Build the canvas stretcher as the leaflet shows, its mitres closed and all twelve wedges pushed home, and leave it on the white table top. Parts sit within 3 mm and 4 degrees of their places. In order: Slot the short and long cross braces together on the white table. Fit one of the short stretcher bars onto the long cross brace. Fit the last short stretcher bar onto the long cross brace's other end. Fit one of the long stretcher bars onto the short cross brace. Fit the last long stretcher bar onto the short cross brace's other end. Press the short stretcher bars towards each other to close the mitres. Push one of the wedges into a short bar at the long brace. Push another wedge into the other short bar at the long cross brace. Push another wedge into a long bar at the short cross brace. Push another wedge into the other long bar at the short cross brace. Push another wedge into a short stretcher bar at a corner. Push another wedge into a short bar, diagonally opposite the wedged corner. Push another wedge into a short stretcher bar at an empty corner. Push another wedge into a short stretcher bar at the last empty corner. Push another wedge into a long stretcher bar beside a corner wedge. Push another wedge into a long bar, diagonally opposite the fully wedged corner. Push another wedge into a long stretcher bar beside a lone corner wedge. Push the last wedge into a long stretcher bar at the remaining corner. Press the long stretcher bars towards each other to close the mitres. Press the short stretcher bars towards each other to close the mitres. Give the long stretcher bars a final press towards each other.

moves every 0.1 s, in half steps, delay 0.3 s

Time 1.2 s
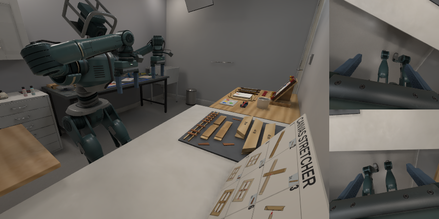C521 R459543426499600500457500410110e407506375 L490540507500600499456500410110e484487582

hold
R500506500 L500506500
R500520500e500520500 L500520500e500518500
R500536500e500536500 L500536500e500536500
R500546500e500546500 L500546500e500546500
R500542500e500542500 L500542500e500544500
R500532500e500536500 L500532500e500538500
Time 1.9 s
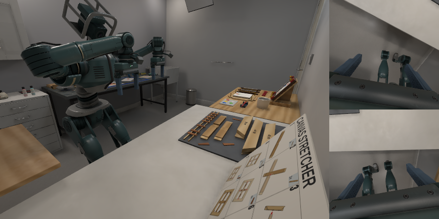C521 R459548426499600500457500410110e407510375 L489544507500600499456500410110e484491582

R500516500 L500516500e499520498
hold
hold
hold
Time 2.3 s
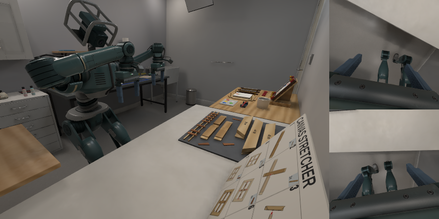C521 R459554426499600500457500410110e407517375 L490551507501600499456500410110e484499582

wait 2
R501500502
R503502507504500499500
R506502515508502499500
R509504524513504499500e503500501
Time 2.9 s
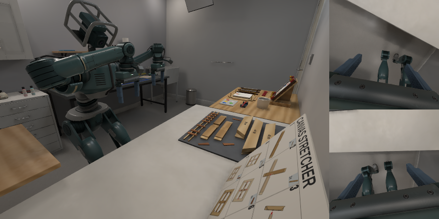C521 R459554426499600500457500410110e407517375 L489551507501600499456500410110e484498582

R513504534516506498500e506496504
R515502544521506498500e508502503
R516502552525508499500e511500506
R520500559530510499500e510504505
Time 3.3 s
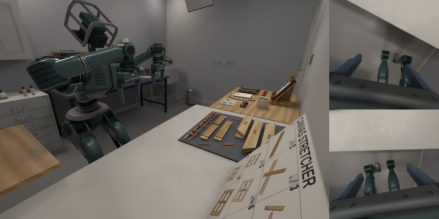C521 R460555430500600507455506411110e408517376 L489551507500600499456500410110e484498582

R523496566533512498500e514504508
R526492574536514499500e513506506
R527486577541518501500e514504508
R533480581545520504500e516504509
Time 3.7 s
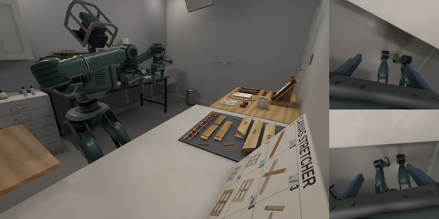C521 R464555441502597525450523417110e410518377 L490551507501600499456500410110e484498582

R537474585549524505500e516506509
R541466585552528506500e516508509
R547456583555530509500e520508512
R555448577556534513500e520508512
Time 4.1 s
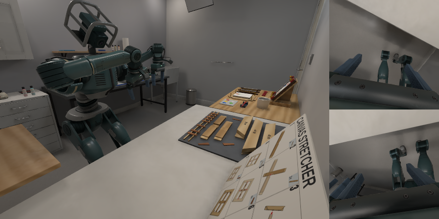C521 R470552458505585552439544434110e414519379 L489551507501600499456500410110e484498582

R563442570559538514500e520506514
R569438562560540518500e520508514
R576434548563542519500e520512514
R586436534564546523500e524514517
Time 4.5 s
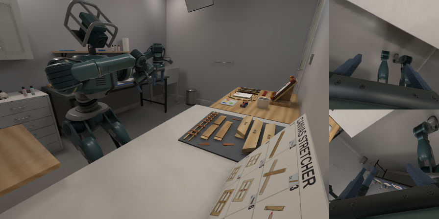C521 R481543474515561578424557470110e418520382 L490551507501600499456500410110e484498582

R594440517563550525500e521512516
R598442505564550527500e525508520
R595450502565548529500e526506522
R588462507564546533500
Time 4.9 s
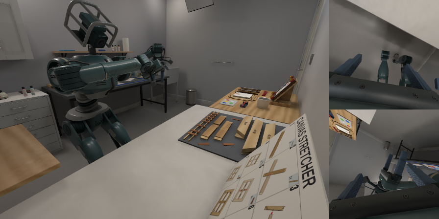C521 R497530484536527589414547521110e423522385 L489551507501600499456500410110e484498582

R579478515559546537500
R570498516554546539500e537498540
R566520509549546543500e539500545
R560548501544548547500
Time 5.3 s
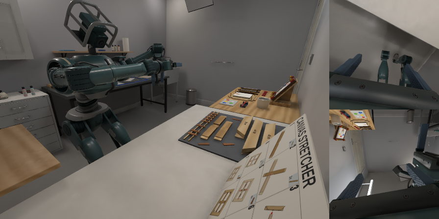C521 R517520485563500578422509562110e429523391 L490551507501600499456500410110e484498582

R549568494536552548500
R534586489528554551500
R518600485522554552500
R502610478514556554500
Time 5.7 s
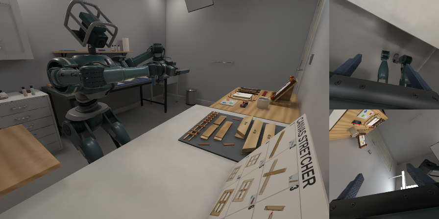C521 R530526486585502552452464580110e437522401 L490551507500600500456500410110e484498582

R493610460513558557500
R494592434519562555500e518500536
R500572410528566551500e507492519
R498554406536566548500e505488513
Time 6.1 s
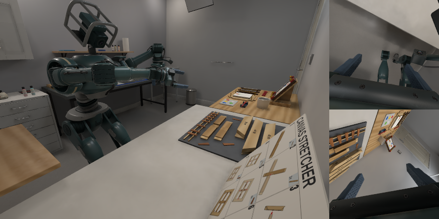C521 R532547482593531518503444582110e442521410 L490551507501600499456500410110e484498582

R489542416536564544500e504490509
R477538429535560542500e503490507
R470534443533556541500e503494507
R466526455532552539500e503494507
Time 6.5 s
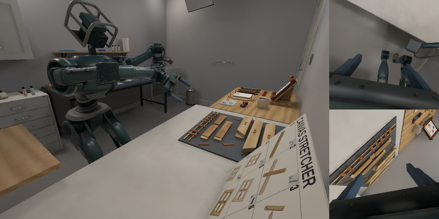C521 R531562463574566485563440549110e443520413 L490551507501600499456500410110e484498582

R460520468530548538500e504492509
R460514479528544534500e500490504
R459508488527540532500e502492506
R461504493524536529500e502492506
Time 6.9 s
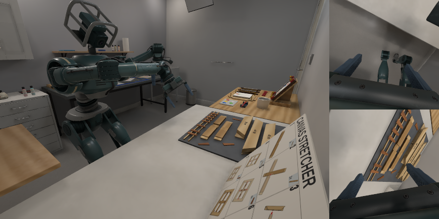C521 R525568454548585479587453512110e444518414 L489551507500600499456500410110e484498582

R465500498521530528500e503494507
R468496501518526525500e500494504
R472494504517522521500e501498504
R474492506515518518500e500498500
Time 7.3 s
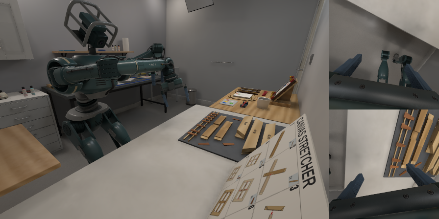C521 R516569451520597487594477476110e444517415 L489551507501600499456500410110e484498582

R479492506515516516500e500498500
R484492504511512513500e500500500
R489494504508508510500e501500502
R493498503505506507500e501496504
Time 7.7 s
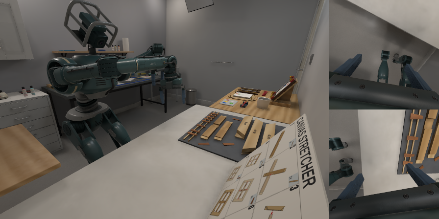C521 R511568452507600495592492463110e444516415 L489551507500600499456500410110e484498582

Re501498502
hold
R500500500
hold
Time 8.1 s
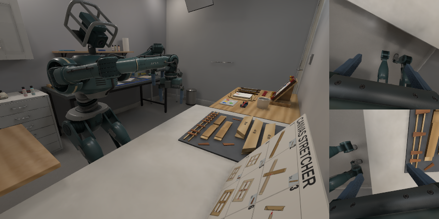C521 R509567453500600500590500457110e444516416 L490551507501600499456500410110e484498582

hold
R488504490 L509508490500510500460
R472510478 L519520478500522500460
R452520458 L534536459500538500460
R436526445 L544550447500550500460
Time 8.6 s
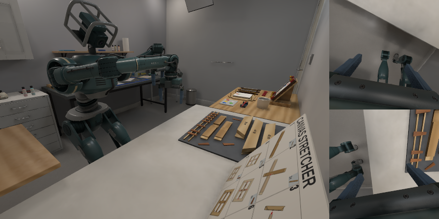C521 R509567453500600500590500457110e443516415 L490551507501600499456500410109e484498582

R422532436e442506409 L553558437500560500462
R416534431 L556562434500564500500
R415532430 L557562431499566498500e530526422
R415534430499500503500 L557562431499566498500e525528426
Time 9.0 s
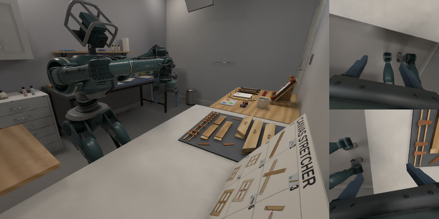C521 R498571444500600500590500457110e434518398 L497559498500600500431500427073e491502571

R415534428 L557562431499566498500e522534423
R415534430 L558564433500566500500e519544422
R417534429 L558562433500566500500e514544420
R418534431 L557562431499566498500e508546415
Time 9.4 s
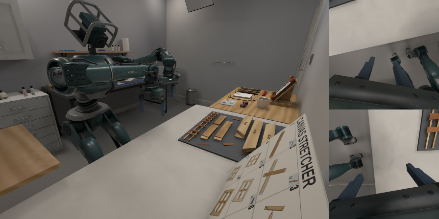C521 R478579427500600500590500457110e418521382 L510574482500600500404500472048e496509555

R419532433498500501500 L556560434499564498500e502548416
R424530437 L552556440499560498500e496548422
R443524451 L540540453497546499500e494540440
R463516469 L526526468497530499500e494524457
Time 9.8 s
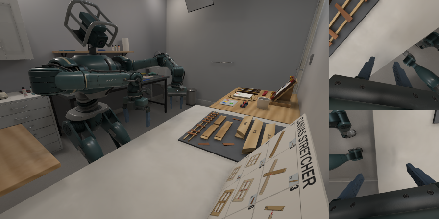C521 R463585415500600500590500457110e399524371 L521585469500600500401500513048e498519538

R482508486 L516512485499514498500
hold
L502500499500500500500
hold
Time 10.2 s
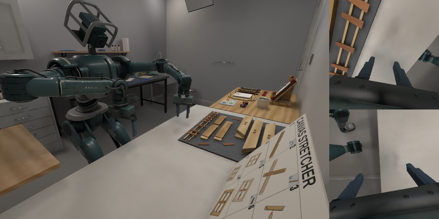C521 R452589406500600500590500457110e388526368 L528593461500600500409500541048e497524528

R500498500
hold
hold
B503501499
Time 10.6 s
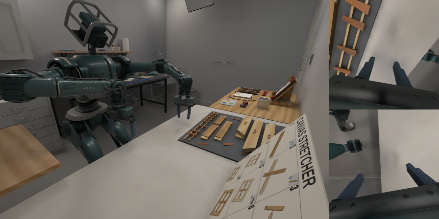C521 R452590406499600500590500457110e388526368 L528593461500600500409500542048e497524528

B511505495
B523511488
B536517482
B546522478
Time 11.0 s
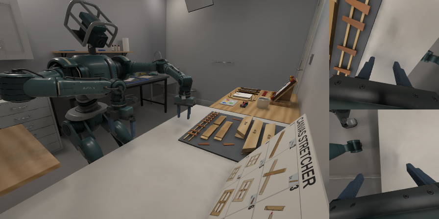C521 R452589405499600500590500457110e389526368 L529593460500600500409500542048e499524527

B554525474
B558526472
B559527471
B557526472
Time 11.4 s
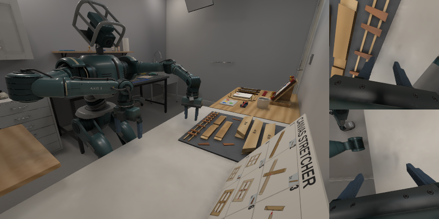C521 R464589402499600500588500452110e400526367 L544593452500600500412500547048e520524520

B552524474
B545521478
B535516483
B524511488
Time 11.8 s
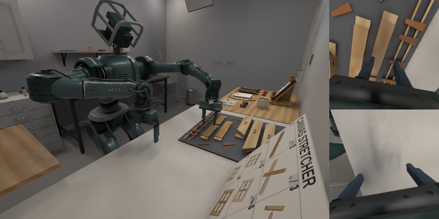C521 R483589395499600500583500445110e416526366 L566593439500600500416500554048e547524508

B511505494
hold
hold
hold
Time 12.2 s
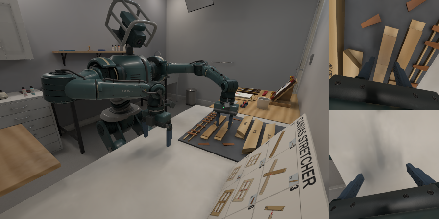C521 R493590390499600500581501441110e423526364 L578593430500600500418500558048e560524502

hold
hold
hold
hold
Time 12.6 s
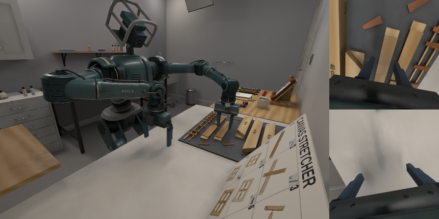C521 R492589390499600500581500441110e422526365 L577593430500600500418500558048e559524502

hold
L500502500
L502506499
L502514499
L500520500
L500522500
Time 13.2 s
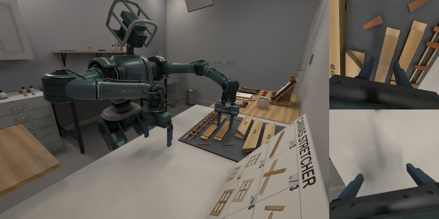C521 R492589390499600500581500441110e422526365 L578593430500600500418500558048e559525502

L501518502
L500510500
hold
hold
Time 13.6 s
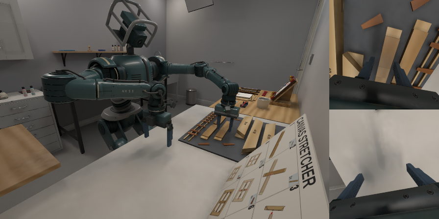C521 R492589390499600500581500441110e422526365 L578597430500600500418500558048e559527501

hold
L497504503
L495512504
L495522504
L495526504501500502500
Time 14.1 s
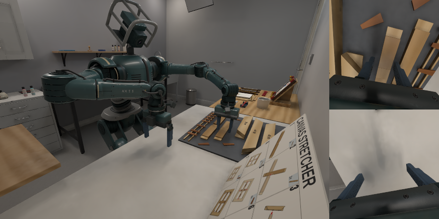C521 R492589390499600500581500441110e422526365 L578598430500600500418500558048e559527502

L497522503
L500514500
hold
hold
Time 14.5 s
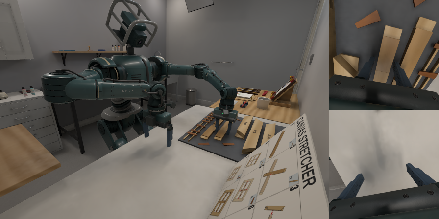C521 R492589390499600500581500441110e422526365 L577603431499600500418499558048e559530502

hold
L500500500500500500460
L500500500500500500460
L500500500500500500460
L500500500500500500462
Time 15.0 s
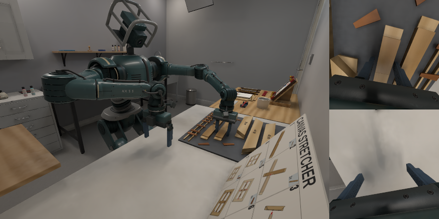C521 R492589390499600500581500441110e422526365 L577603431499600500418499558048e559530502

hold
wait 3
R514498508500500500460 L500488500
R531498518500500500460 L501474502
R553496533500500500460 L504454505
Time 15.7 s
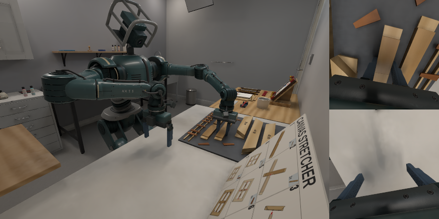C521 R492589390499600500581500441110e422526365 L577603431499600500418499558035e559530502

R571496541500500500460 L507442512e505460519
R588496550500500500460 L519440533
R593498552500500500465 L530452557
R594498556 L543476580
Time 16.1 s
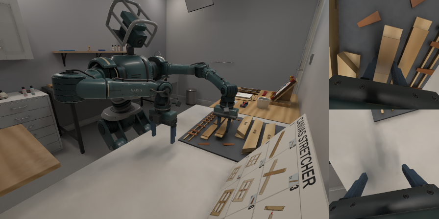C521 R502589396499600500581501441080e434525366 L577595432499600500418500558035e560525504

R592500555e594498539 L547494589
R592500555502500499500e593494548 L541508579
R594500554 L531514559
R593500552 L517514534
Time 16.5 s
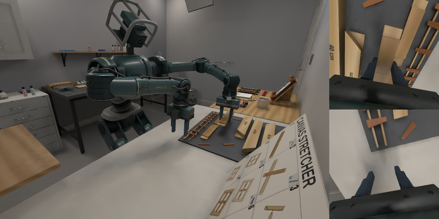C521 R524589408498600499581501441045e456526373 L586589449499600500418500558035e564521518

R591502553 L508504514
R588512552 L501500502
R585522549 L500500500
R568534538
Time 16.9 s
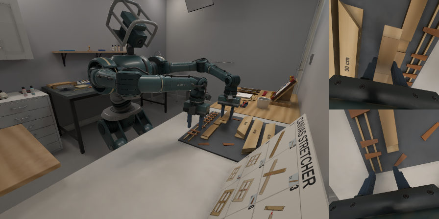C521 R541589418498600500581501441045e474526385 L590591455499600500418500558035e566522525

R551540528
R528536513
R512526504
R502514499
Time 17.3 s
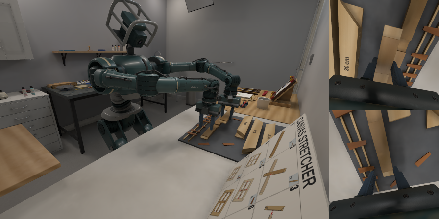C521 R555595427498600500581501441045e486531400 L590591455499600500418500558035e566522525

hold
hold
hold
hold
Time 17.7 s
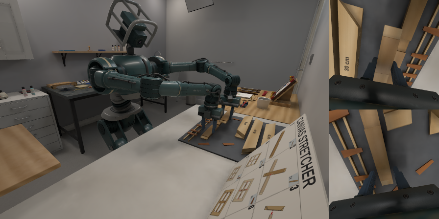C521 R557598428499600500581501441045e487534402 L590591455499600500418500558035e566522525

R500506500
R498514501
R498524501e501504502
R498526501
R500522500
R500514500
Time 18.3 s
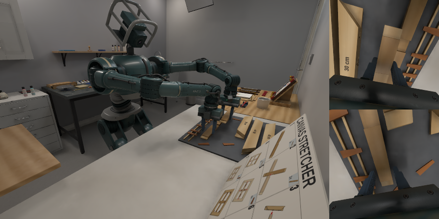C521 R556600428499600500581500441045e487534402 L590591455499600500418500558035e566522525

R500506500
hold
R500500500500498500460
R500500500500498500460
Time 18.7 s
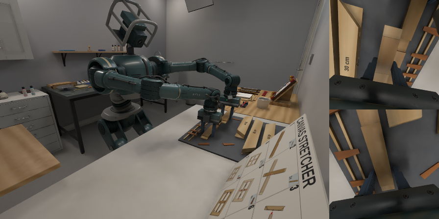C521 R556604428499600500581501441045e487536402 L590591455499600500418500558035e566522525

R500500500500500500460
hold
hold
hold
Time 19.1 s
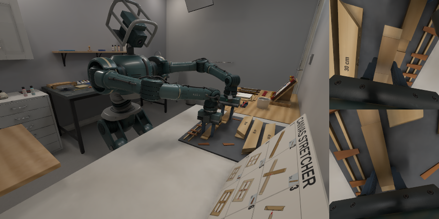C521 R556604428499600500581501442035e487536402 L590591455499600500418500558035e566522525

R500490500 L500488500
R500476500 L497476499
R499456498 L490458495500506500500
R493446494 L476448488500512500500e496470500
R480446480 L454448475500524500500e494468490
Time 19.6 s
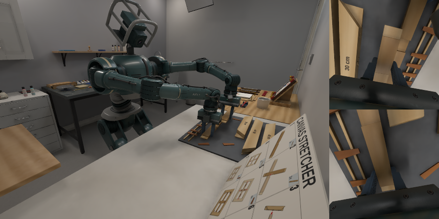C521 R556602428499600499581500442035e487535402 L590589455499600500418500558035e566521525

R463454465 L433460464500536500500e493474481
R447466445502498499500 L415474456500546500500e493484471
R438476434500494500500 L409484451500548500500e492488467
R443484423500486500500 L407496452500548500500e491494459
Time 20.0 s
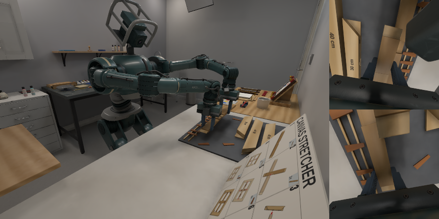C521 R552592424499600499581500442035e484529396 L581579450500600500429500570035e565516523

R454488424500480500500 L412500454500546500500e489494459
R470492439501478502500 L431502464501536502500
R484496459500482500500 L455500477501524502500
R494498479500490500500 L479502489498512501500
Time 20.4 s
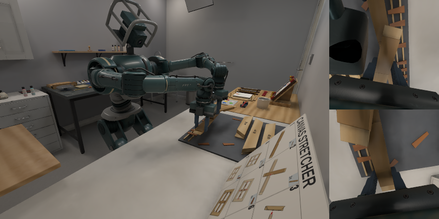C521 R540588407499600500587500451035e471527383 L560578440500600500460500592035e563514516

R499500492
hold
L503498501
hold
